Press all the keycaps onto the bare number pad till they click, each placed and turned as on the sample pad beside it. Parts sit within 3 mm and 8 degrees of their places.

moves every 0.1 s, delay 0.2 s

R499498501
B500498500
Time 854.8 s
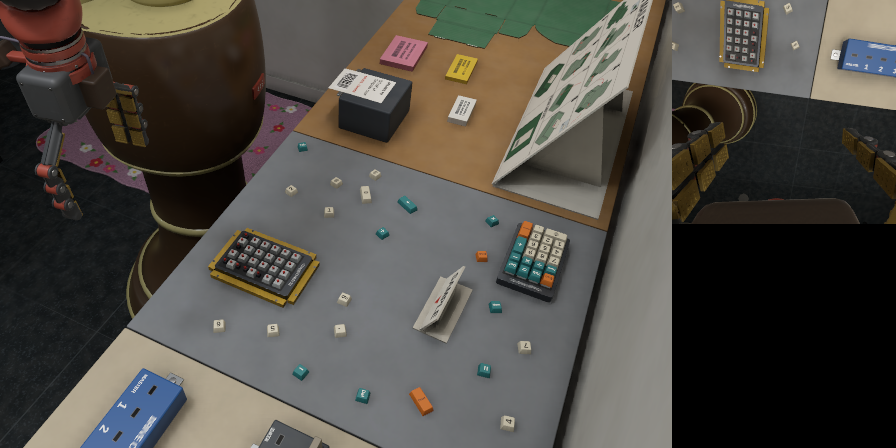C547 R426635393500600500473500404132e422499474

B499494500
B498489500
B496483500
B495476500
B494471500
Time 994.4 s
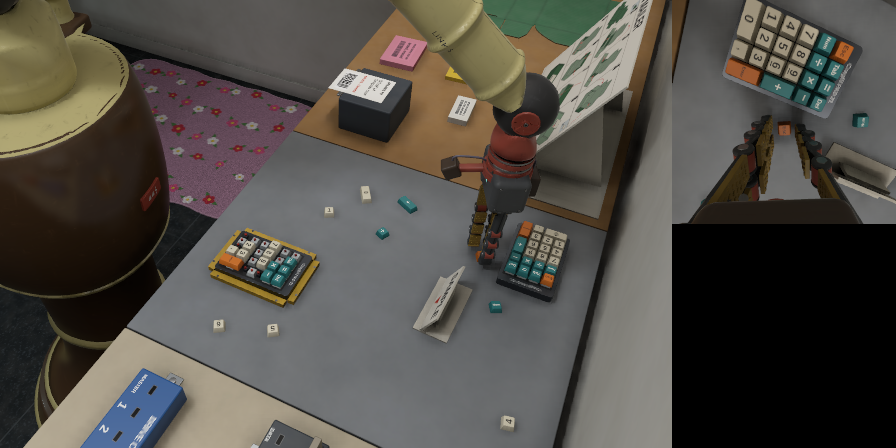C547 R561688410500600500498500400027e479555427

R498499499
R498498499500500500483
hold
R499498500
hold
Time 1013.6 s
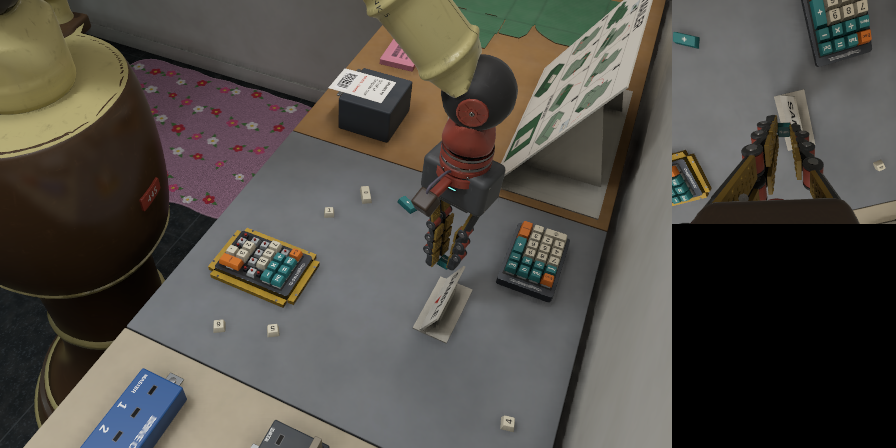C547 R538669392501600500572499431014e463533418

R439499517501535501500
R439501517501535501500
R439503517501535502500
R440507516501535501500
R443511515500535501500
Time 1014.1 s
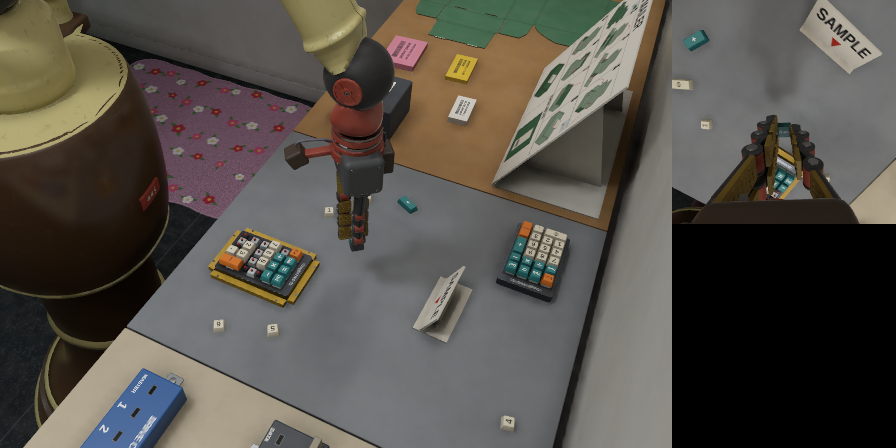C547 R502670402501600500507500400014e443516423

R453516512500531501500
R467518509500525501500
R483516505501515501500
R494512502
R499505500500501500500
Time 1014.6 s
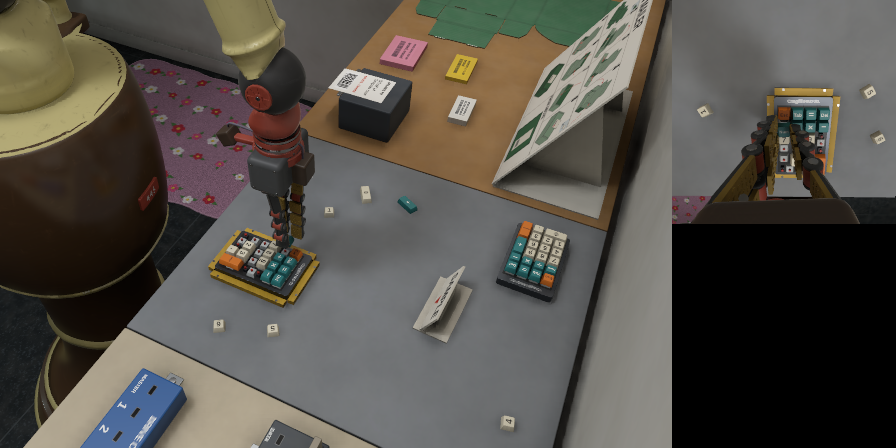C547 R480679408500600500458500409014e439515424

hold
hold
hold
R499501500
R499504500
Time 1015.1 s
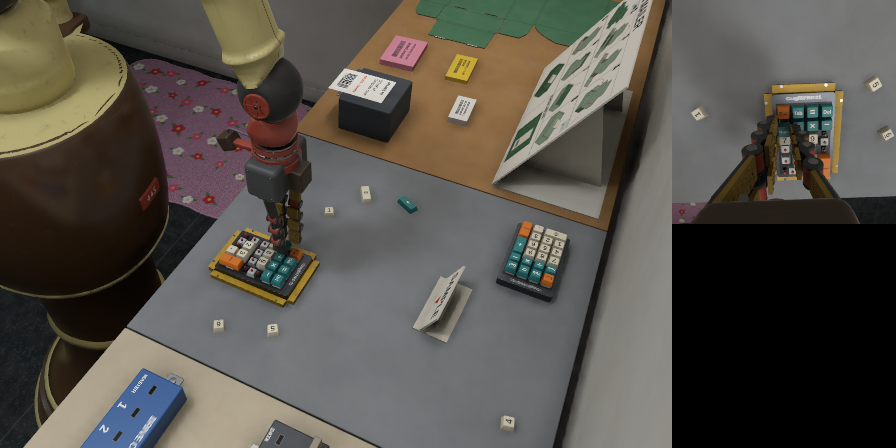C547 R480681408500600500457500410014e440516424

R499504500
R499503499
hold
R499500500500500500510
R499499500500500500505
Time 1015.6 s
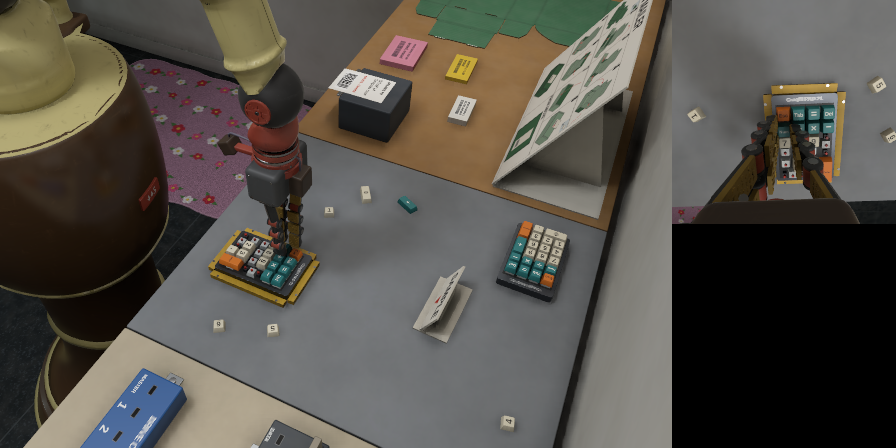C547 R480683408500600500457500410014e441518423

hold
hold
hold
hold
hold
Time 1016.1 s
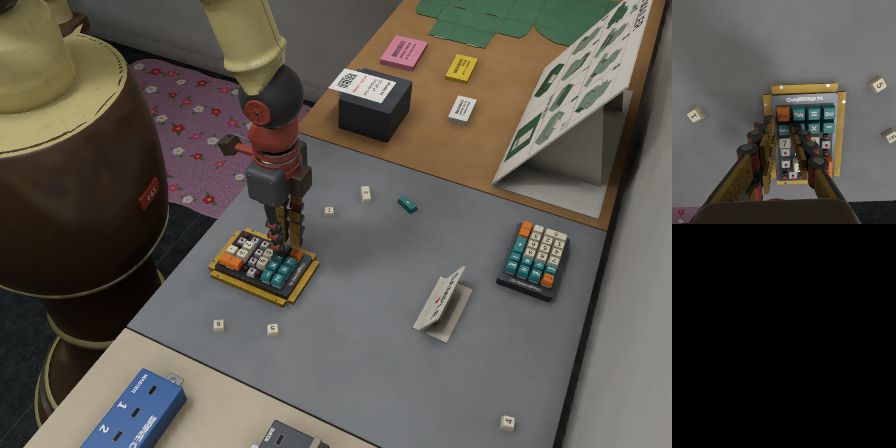C547 R480683408500600500457500410023e441518423

hold
hold
R499497500
R499495500500500500487
hold
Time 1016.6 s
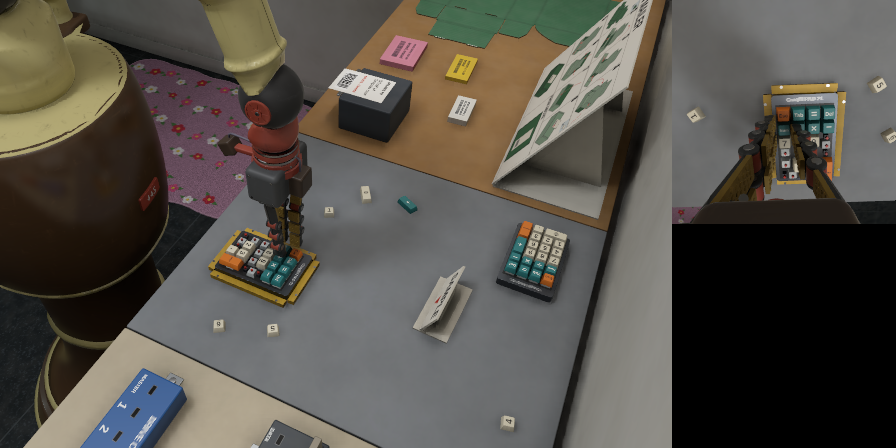C547 R480683408500600500457500410019e441518423

hold
hold
hold
hold
hold
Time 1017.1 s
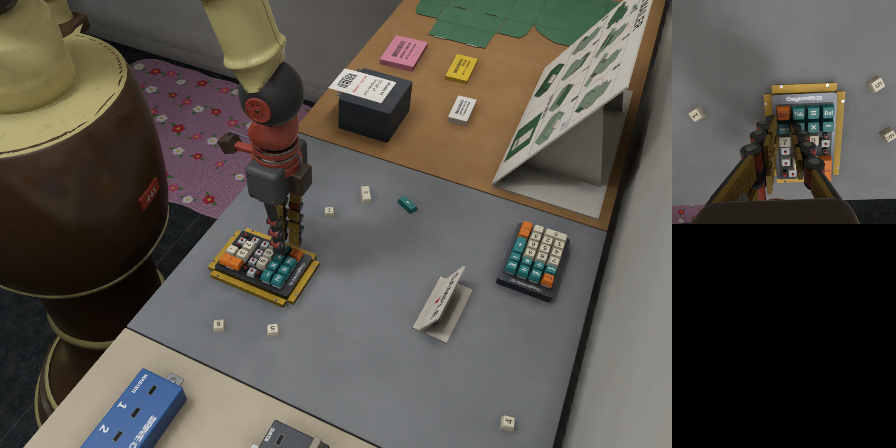C547 R480682408500600500457500410013e441517423

hold
hold
R499502500
R499505500
R498507500
R498507500
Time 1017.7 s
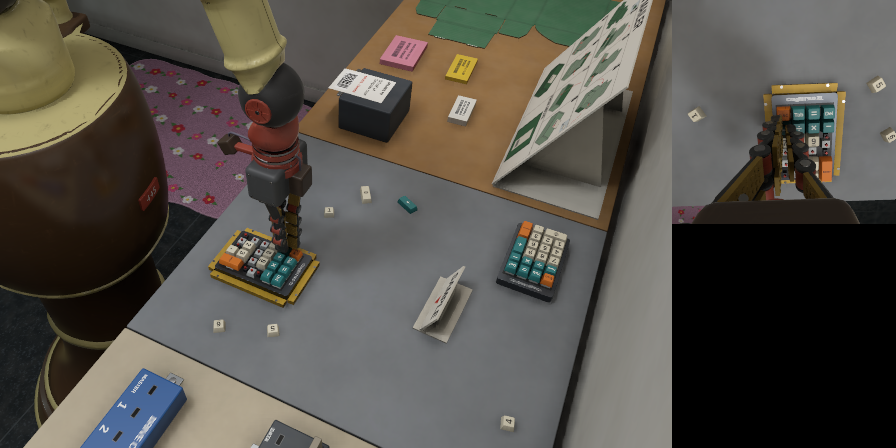C547 R480683409500600500457500410003e441518423

R498507500
R498506500500500500507
R498501499
R499495499
R499494499
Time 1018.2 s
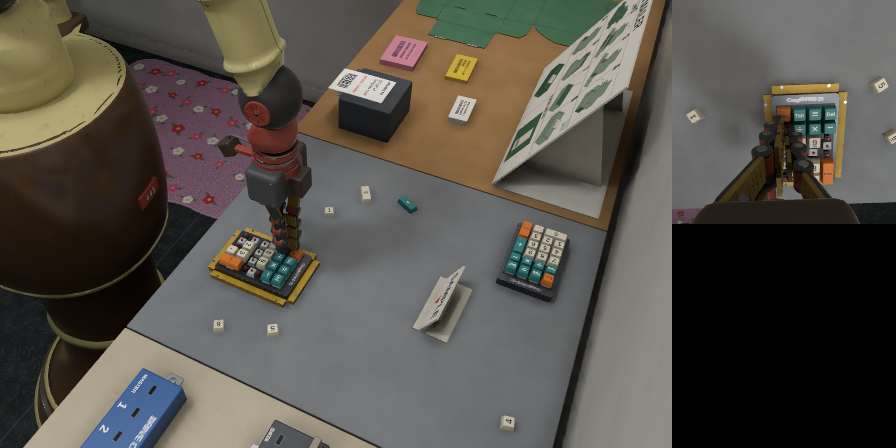C547 R480684409500600500457500410000e442519423

hold
hold
hold
hold
hold
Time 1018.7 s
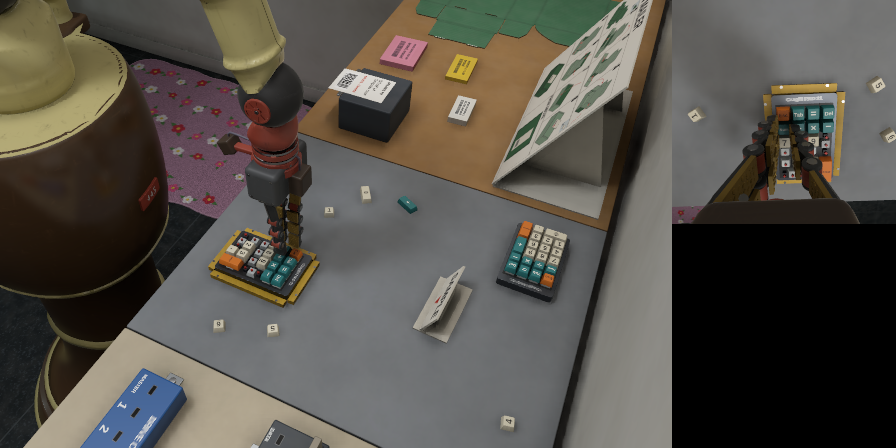C547 R480682408500600500457500410013e441518423

R501491501500500500514
R505484504500501500500
R520481512500505500500
R535483522500510500500
R548487529500513500500
R554492533500514500500
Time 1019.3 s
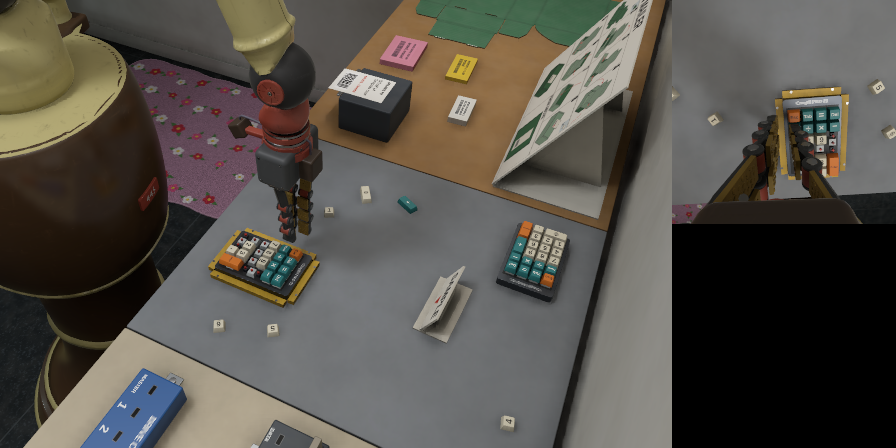C547 R487676412500600499452500412013e440515426

R556496534501515500500
R555500534501516499500
R554506533501516499500
R551512531501515499500
R541518525501513499500
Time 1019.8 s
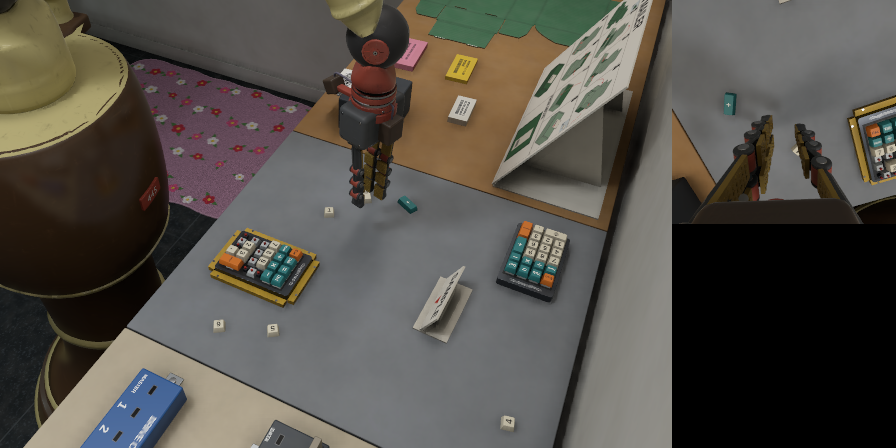C547 R520675432499600499427499431027e456523439

R528522517500511499500
R513519508500507498500
R503512501
R499505498
hold
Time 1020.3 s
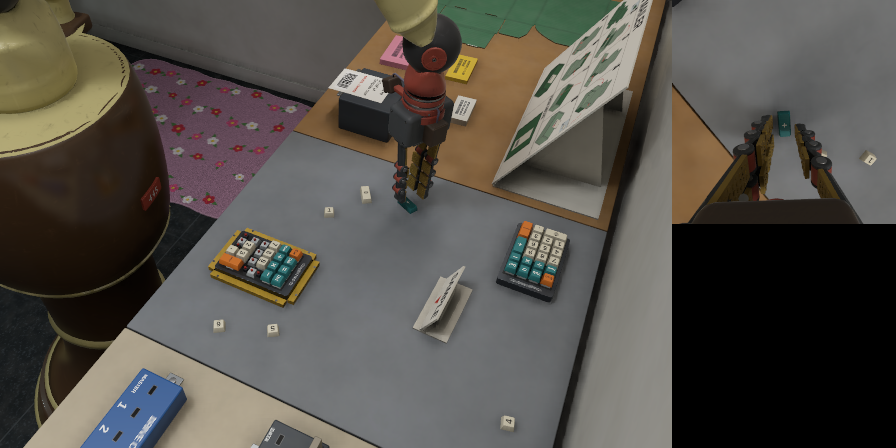C547 R533685440499600499417499444027e466535443

hold
hold
R499501500501499500500
R498504499501498500500
R498505499
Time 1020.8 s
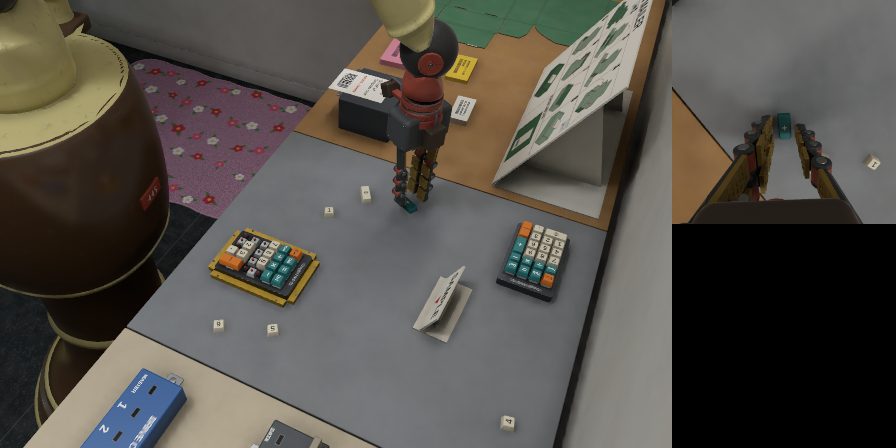C547 R533686440500600500418500443027e466536443

R499504499500499500500
R499503500
hold
R498500499
R498499499500500499483
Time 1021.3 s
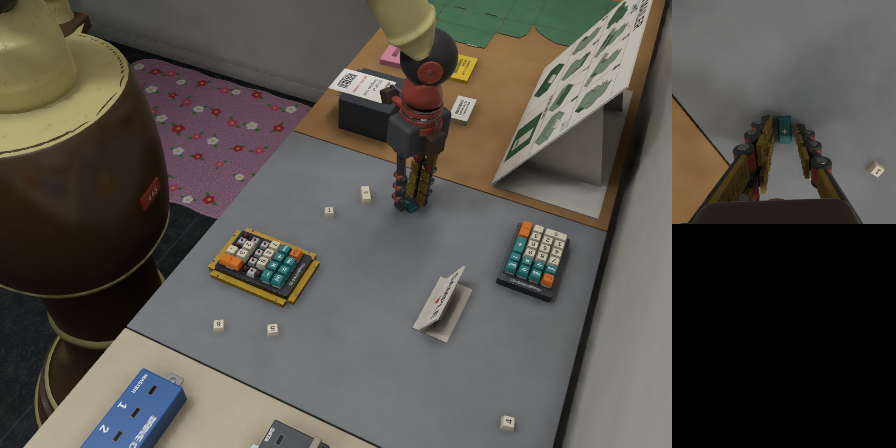C547 R533689440500600500419500442027e468538443

hold
R499498500500500500500
hold
R499498499
hold
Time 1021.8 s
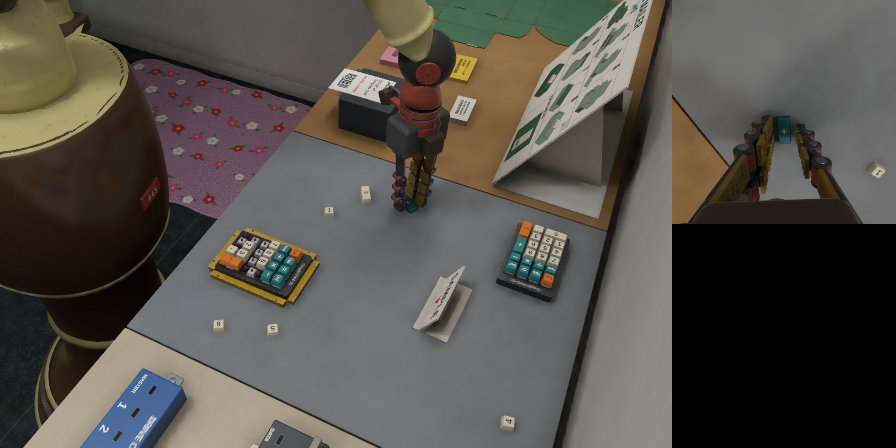C547 R533689440500600500419500442022e468538443

hold
hold
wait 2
R498490499
R495481497500499500500
R483472489500496500500
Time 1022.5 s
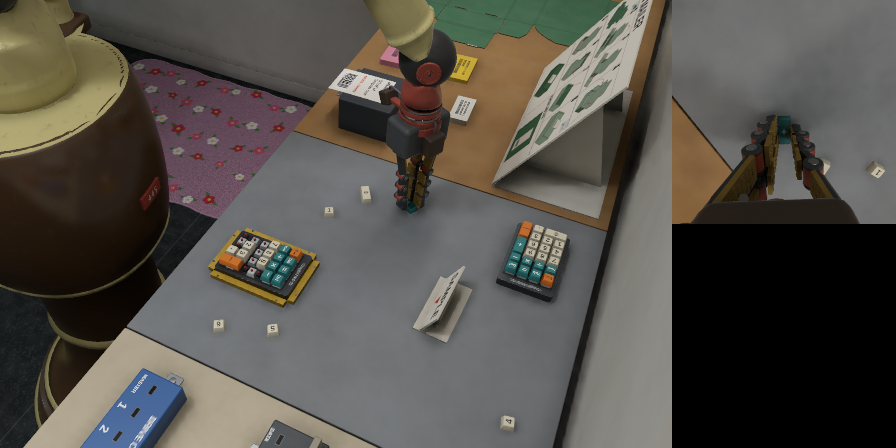C547 R533689440500600500419500442015e468538443

R468469480500493500500
R455473471500490500500
R447480466500488501500
R443488464500488501500
R444493463500488501500
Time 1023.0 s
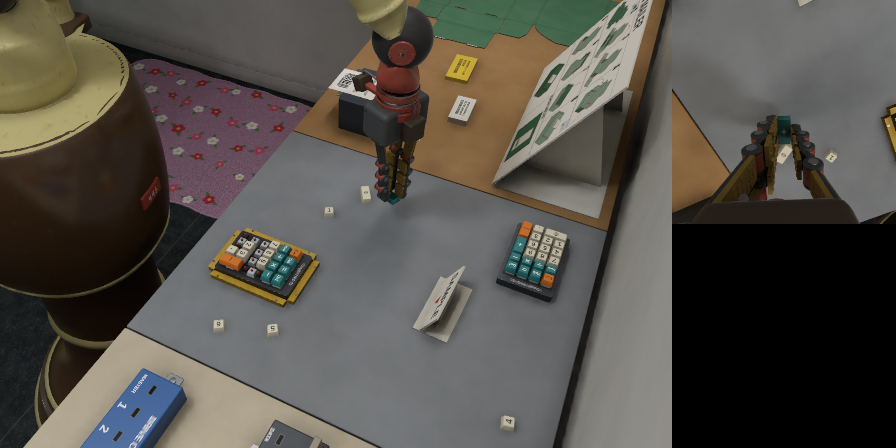C547 R518676430501600500426501432015e453521436

R443498463500488501500
R442500463499488501500
R442502463499488501500
R444505465499488501500
R453508470499489501500
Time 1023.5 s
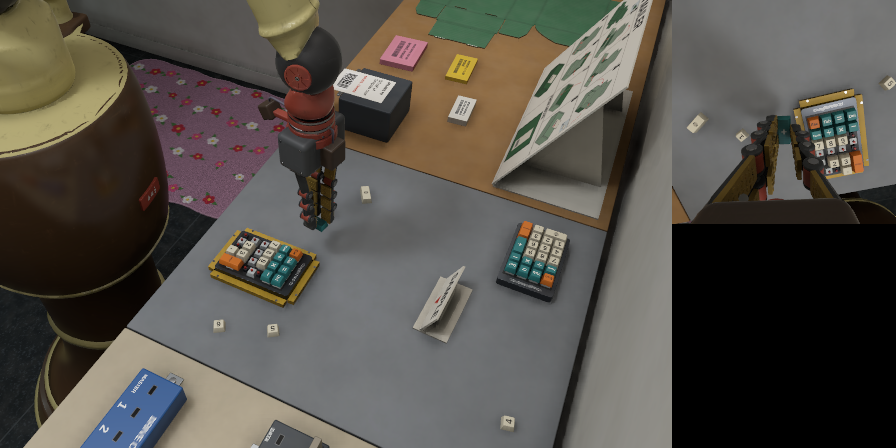C547 R487674411501600501444501417015e437513425

R464511477499491501500
R480511487499495501500
R491511496
R498506500
hold
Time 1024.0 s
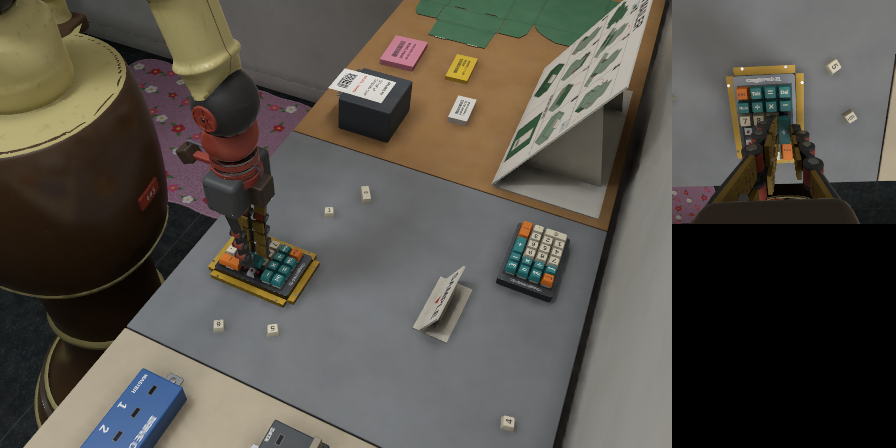C547 R468679398501600500457501410015e433514417

hold
hold
R499502499
R500504499
R500504500
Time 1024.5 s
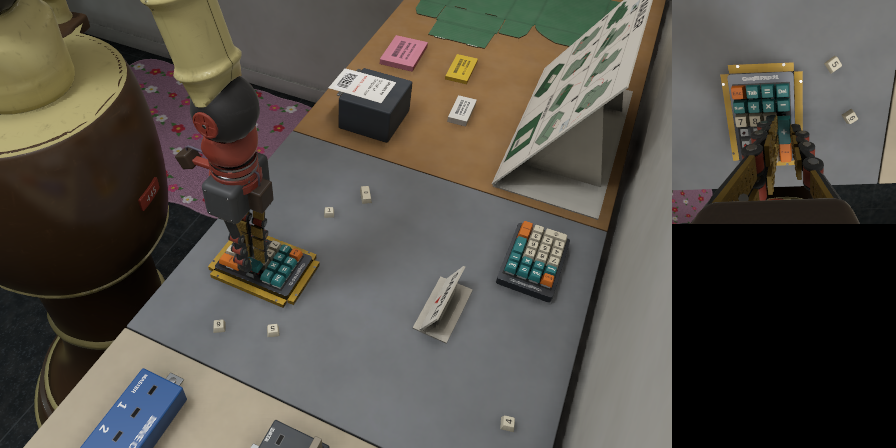C547 R468681399500600500457500410015e433515417

R499503500
R499502500
R499500500500500500510
R499499500500500500505
hold
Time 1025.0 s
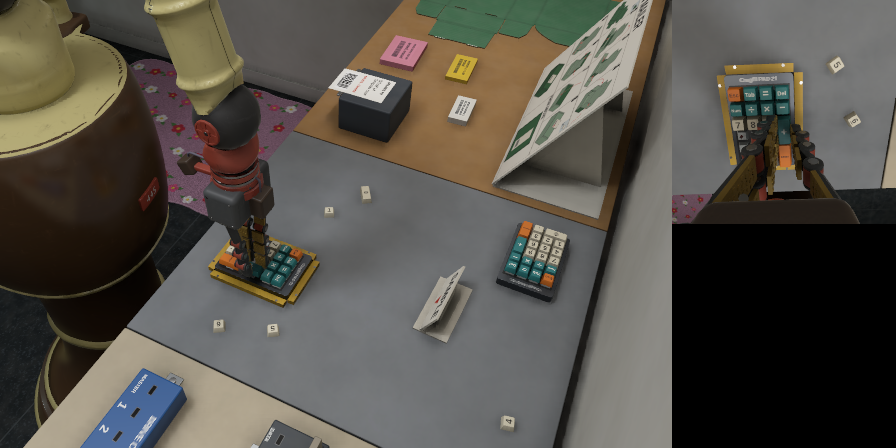C547 R468683398500600500457500410015e435517416

hold
hold
hold
hold
R499498501
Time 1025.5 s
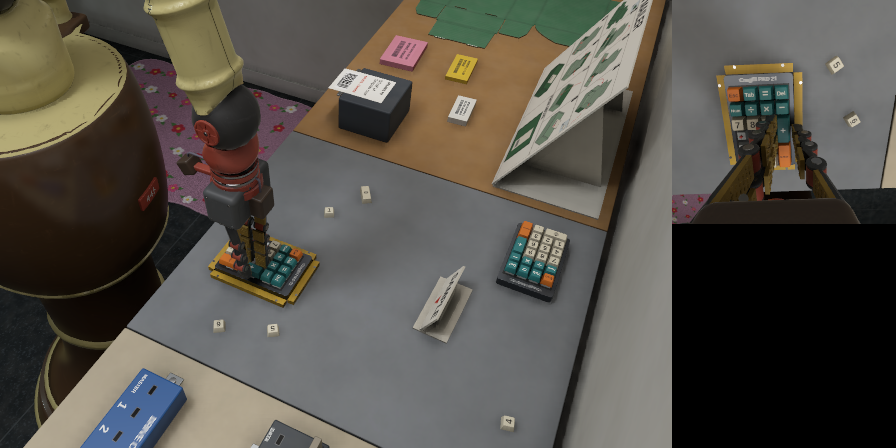C547 R468683398500600500457500410019e435517416

R499496501500500500487
hold
hold
hold
hold
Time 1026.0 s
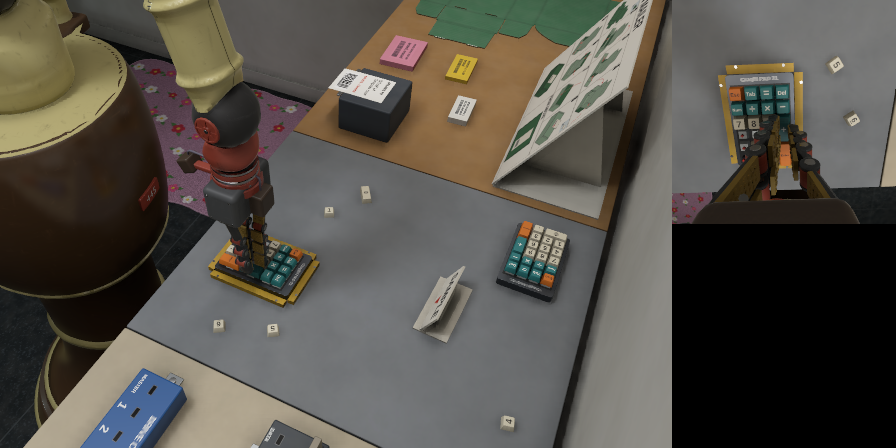C547 R468682398500600500457500410003e434516417

R499502500
R499505500
R499506500
R498507500
R498508500
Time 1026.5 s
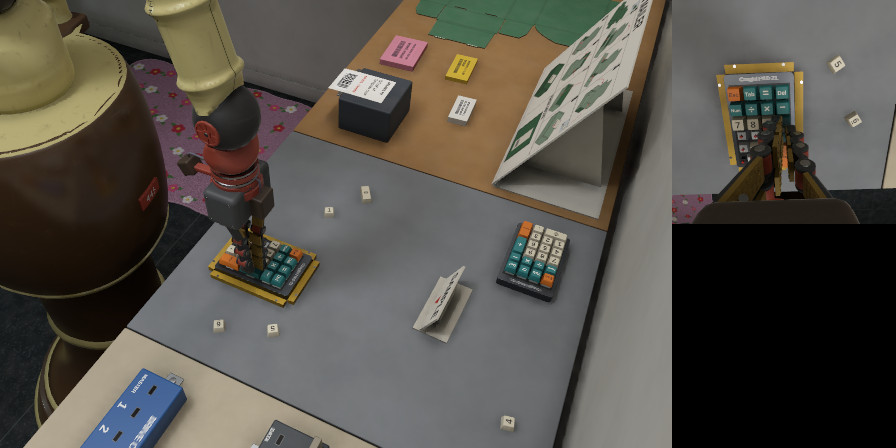C547 R468684398500600500457500410002e435517416

R498507500500499500507
R499502500
R499496500
R499495499500500500500
hold
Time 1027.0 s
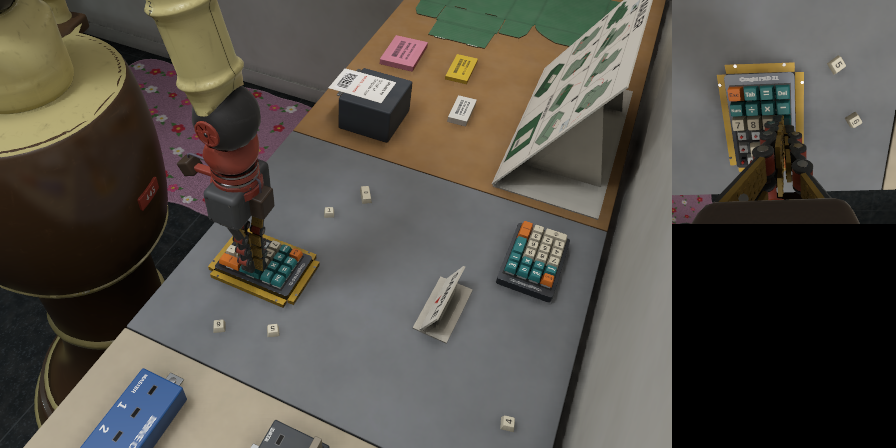C547 R468684399500600500457500410000e435517416

hold
hold
hold
hold
R499494500500501500514
R498490498500503500500
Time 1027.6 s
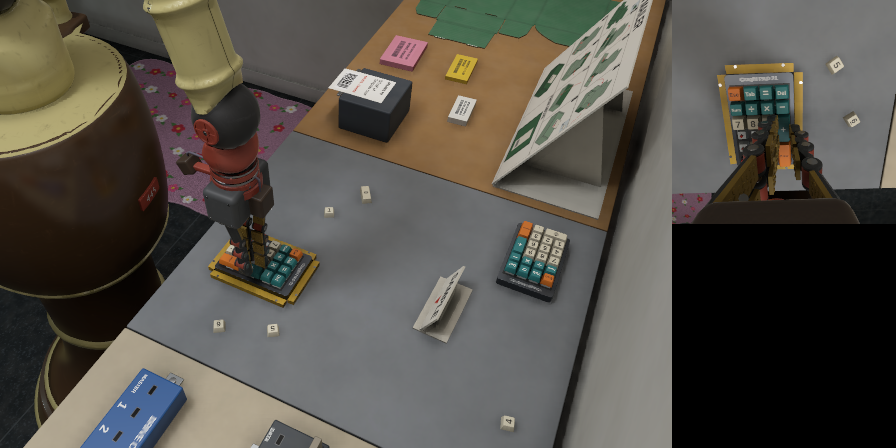C547 R468683398500600500457500410013e434516416

R494490489500513500500
R489493479500524500500
R487495471500531500500
R485498468500535500500
R485502468500537500500
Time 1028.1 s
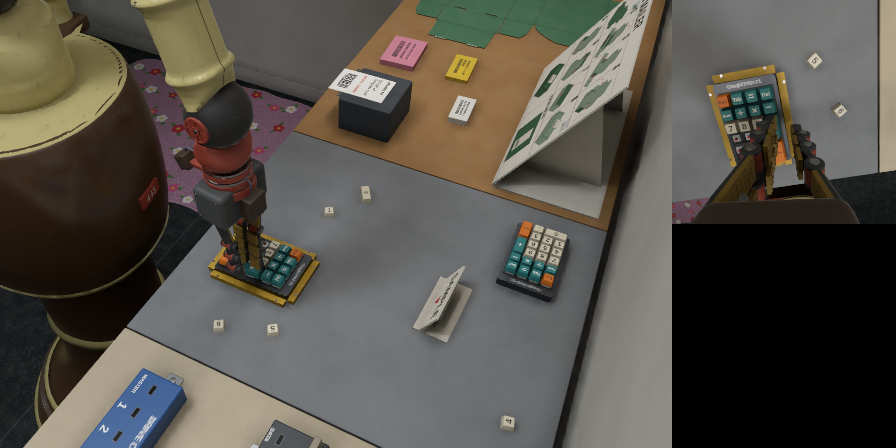C547 R465679392500600500436500423024e430514413

R485505470499537501500
R489509477499533501500
R493512486499527500500
R496511494499516500500
R498507499
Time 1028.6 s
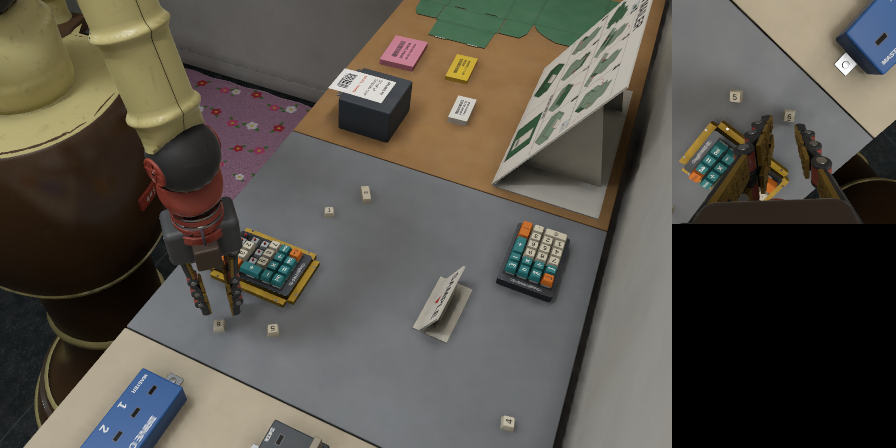C547 R458682377500600501404500474027e427517404

hold
hold
hold
hold
hold
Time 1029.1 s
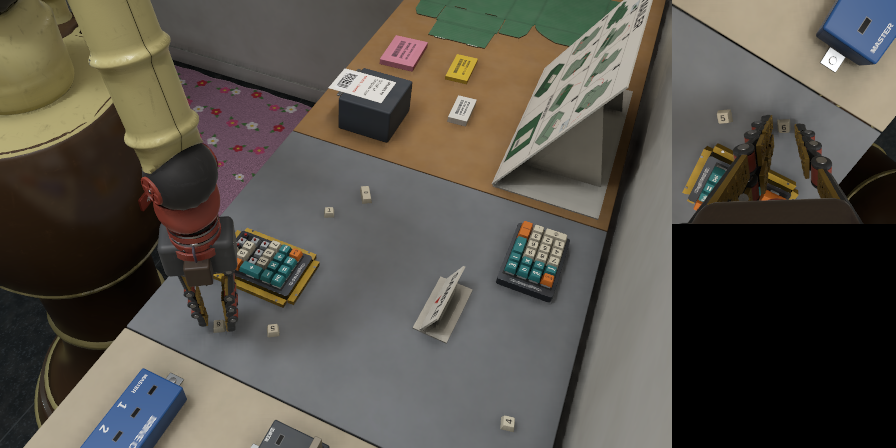C547 R457686376500600500401500488027e428520401

R500499502
hold
hold
hold
R499501500
R499504500500501500500
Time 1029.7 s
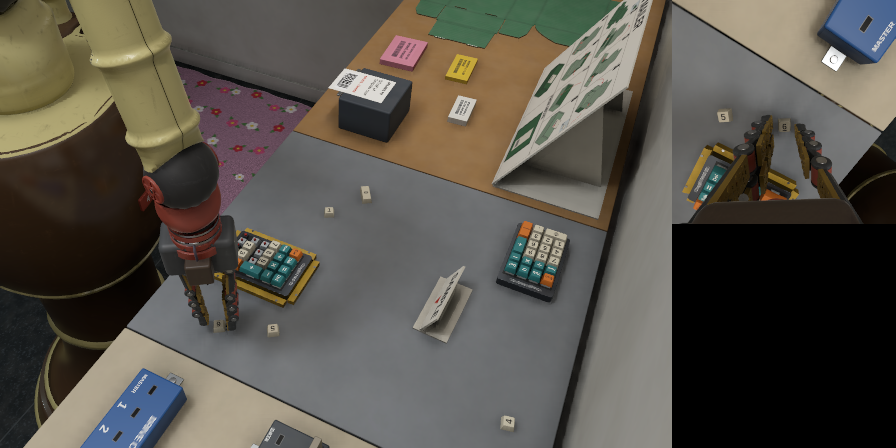C547 R457686376500600500401500487027e429520402

R499506500
R499505500
R499503501
hold
hold
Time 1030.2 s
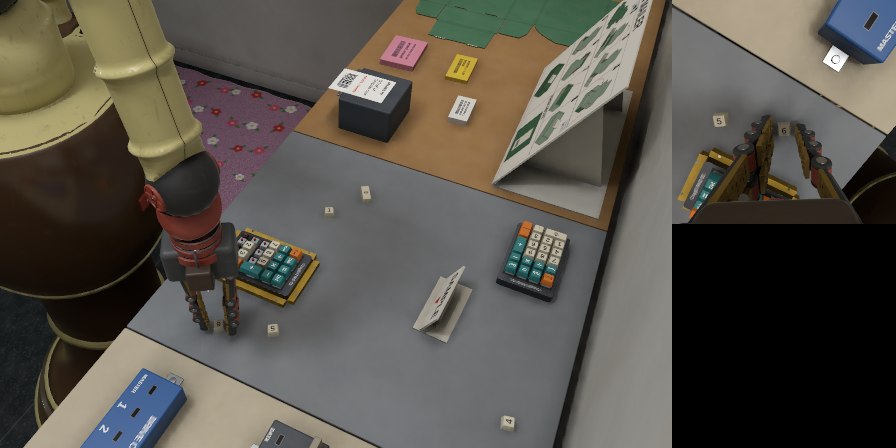C547 R457689376500600500401500488027e430522400

R499499501500500500483
hold
hold
hold
hold
hold
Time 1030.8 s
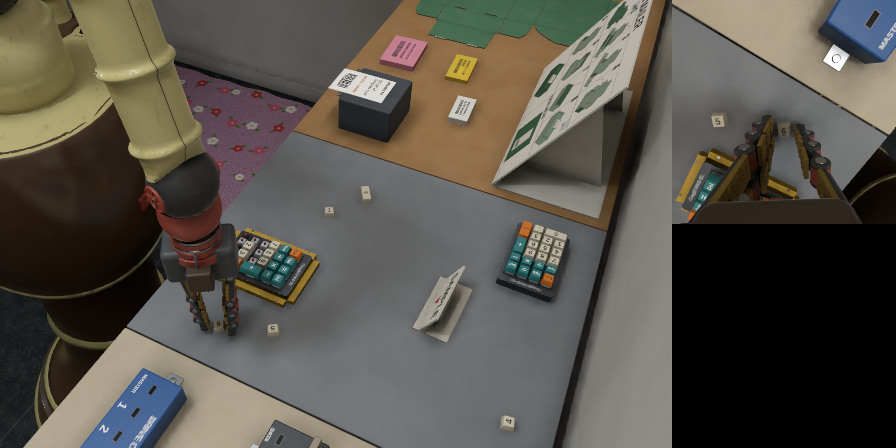C547 R457689376500600500401500488023e430522400

hold
hold
R500493501500499500500
R500487503500497500500
R503479510500487500500
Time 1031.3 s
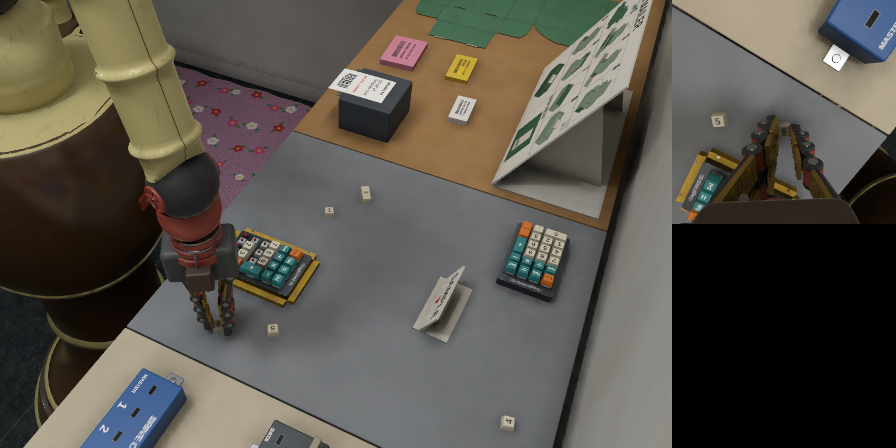C547 R457688376500600500401500488014e430522400

R506474518500476500500
R510477529500469500500
R513485538500465500500
R514493541501463500500
R514498541501463500500
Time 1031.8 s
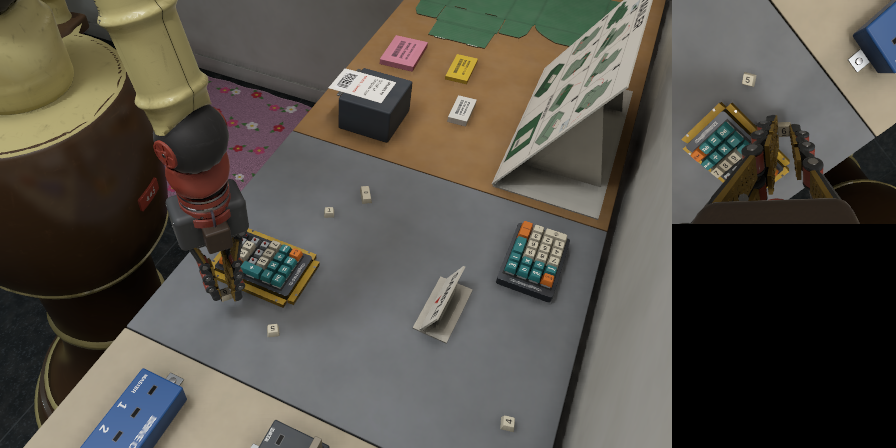C547 R461679385500600499413499452014e428514409

R512502535501467500500
R508503527501473499500
R504505515502484499500
R500506504501494499500
R499504499
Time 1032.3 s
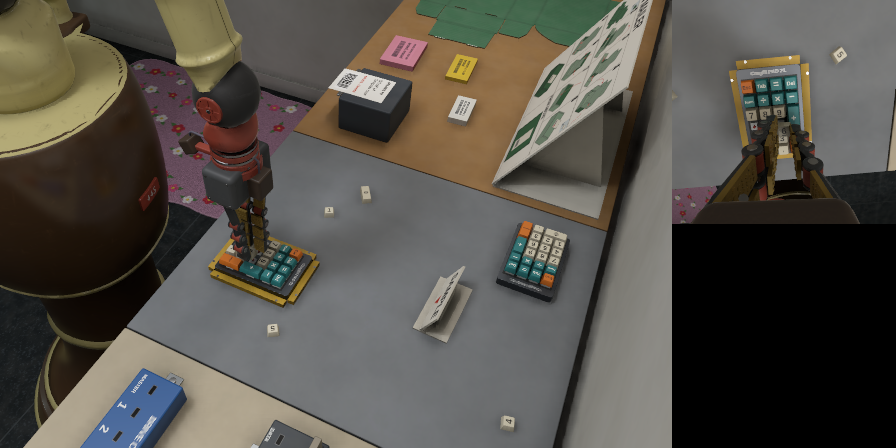C547 R468679404500600499456499410014e433513421

R499501499500500500500
hold
hold
R499501500
R499503500
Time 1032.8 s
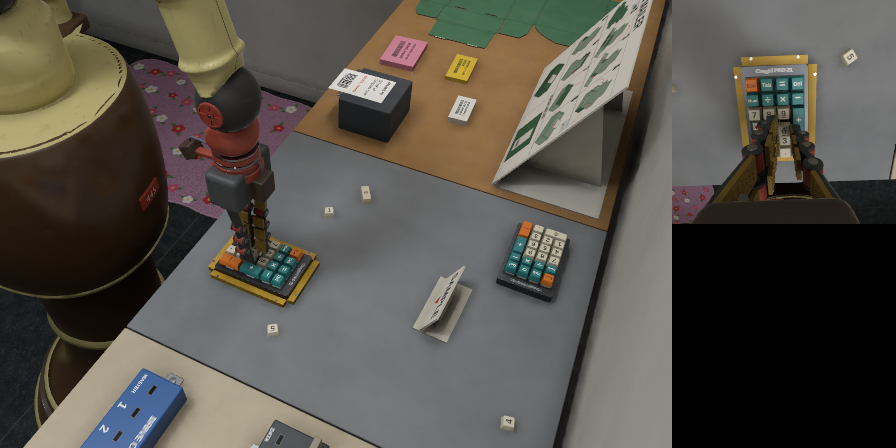C547 R468681404500600500457500410014e434514420

R499504500
R499504500
hold
R499500500500500500510
R499500500500500500506
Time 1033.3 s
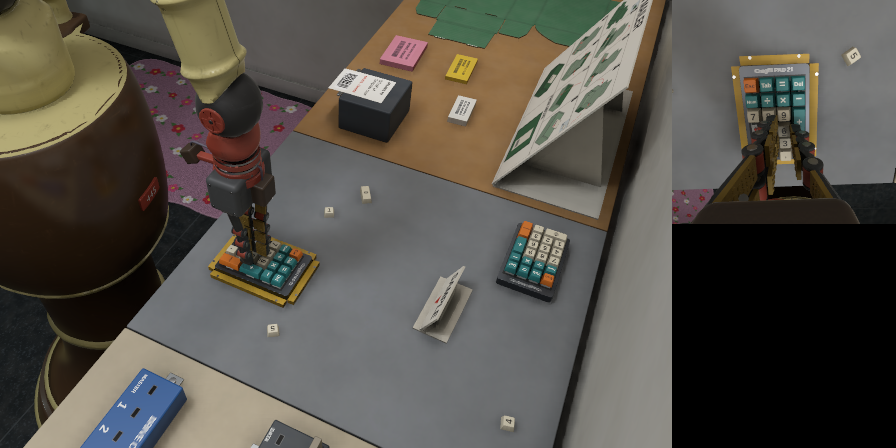C547 R468683404500600500457500410014e435516420

hold
hold
hold
hold
hold
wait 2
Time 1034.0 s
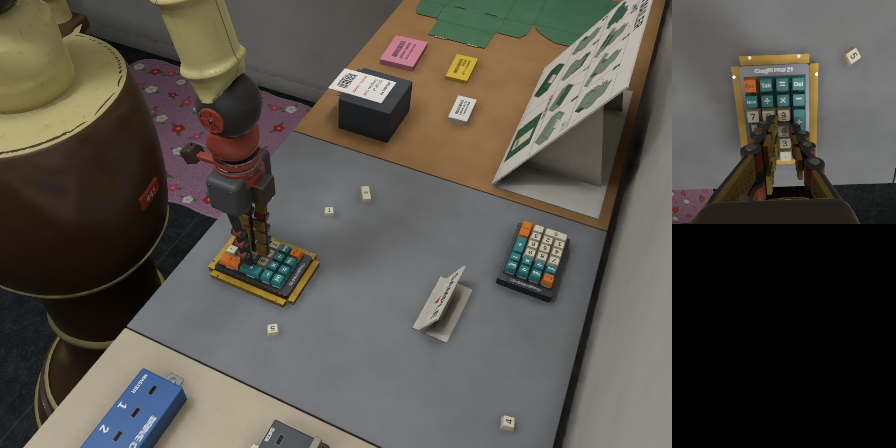C547 R468683404500600500457500410019e435516420

R499498500
R499497500500500500490
R499497500500500500486
hold
hold
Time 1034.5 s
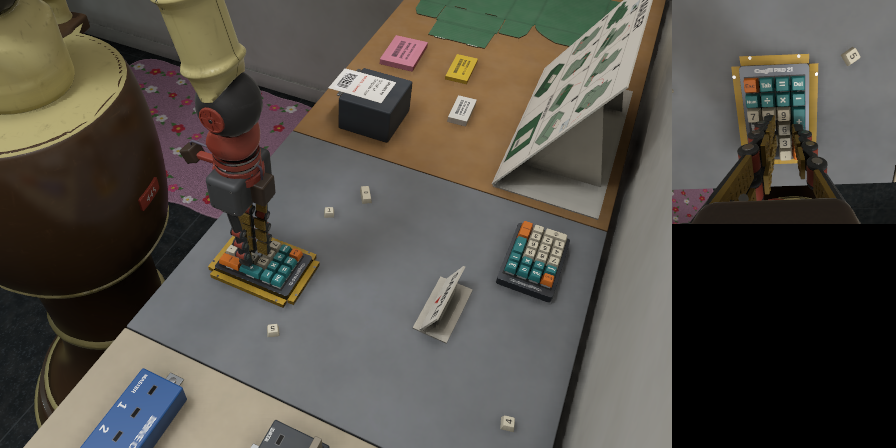C547 R468683404500600500457500410020e435516420

hold
hold
hold
hold
hold
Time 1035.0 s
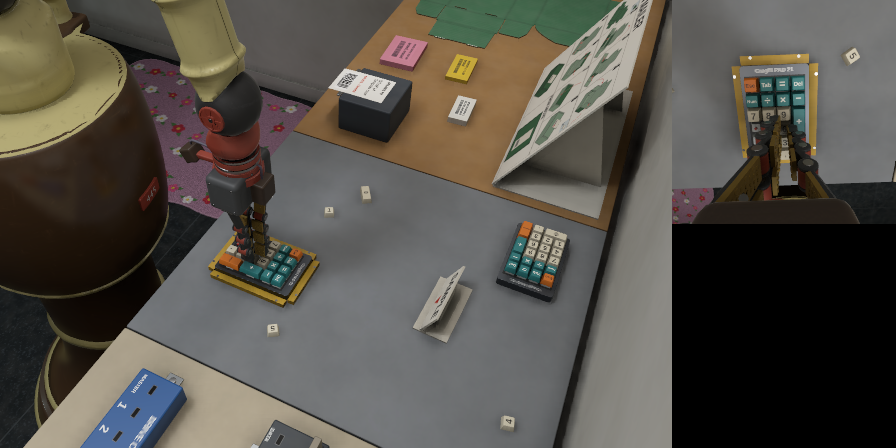C547 R468683404500600500457500410002e435516420

R499502500
R499505500
R498507500
R498508501
R498508501
R498507500501500500507
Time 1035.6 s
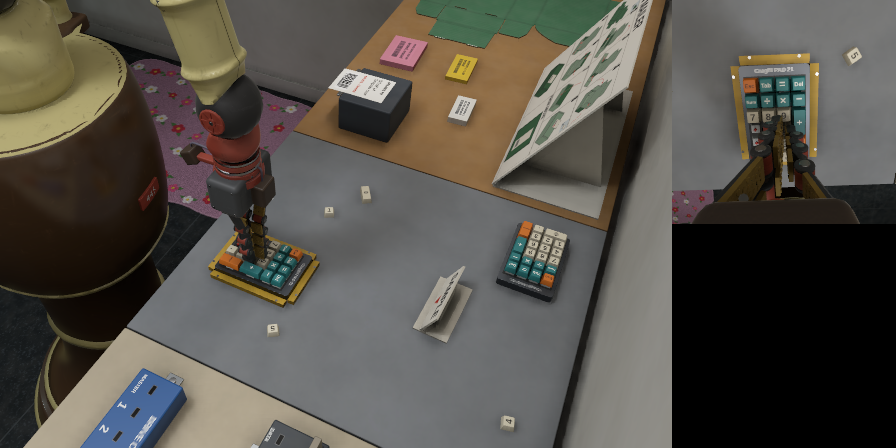C547 R468684404500600499457500410001e436517419

R498502500
R499497500
R499495500
hold
hold
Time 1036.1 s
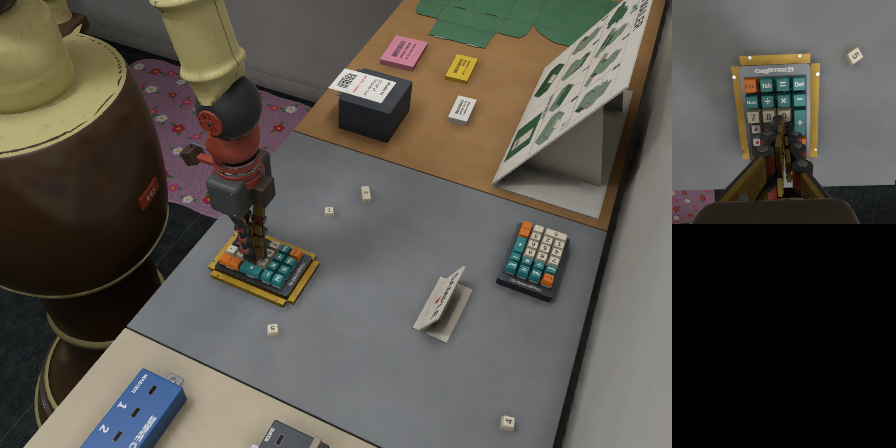C547 R468683404500600500457500410007e435516419

hold
hold
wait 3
R499499499
hold
hold
